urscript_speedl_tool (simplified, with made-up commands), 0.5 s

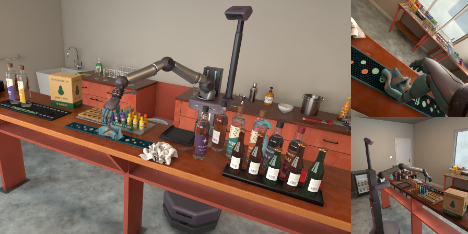R -318 565 1347, 0 100 0, -35 0 -94, 94, tips 15 -8 124, 21 101 125, 4 101 125, -13 101 121, -28 100 105. Base. Camera 674, 3 35 93, 100 -9 0

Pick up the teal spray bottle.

speedl(in_tool([-0.003, -0.001, 0.032, 0.00, 0.00, 0.00]), a=5)
rq_move(6)
set_thumb([0.000, 0.000, 0.000])
set_index([0.000, 0.000, 0.000])
set_middle([0.000, 0.000, 0.000])
set_ring([0.000, 0.000, 0.000])
set_little([0.000, 0.000, 0.000])
set_base([0.000, 0.000, 0.000])
